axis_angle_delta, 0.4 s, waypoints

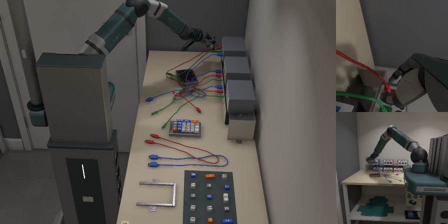R 572 -562 144, 3 -75 -66, 99 -7 12, 14, tips 15 26 124, 15 67 125, 7 44 74. Base. Camera -1397 -424 1184, 80 4 -60, 6 -100 0

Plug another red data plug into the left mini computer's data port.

position: 0.1 -1.0 -0.1; rotation: -0.16 0.00 -0.99 0.4; gripper: 1.5; thumb: 0.0 0.0 0.0; index: 0.0 0.0 0.0; middle: 0.0 0.0 0.0
base: 0.0 0.0 0.0
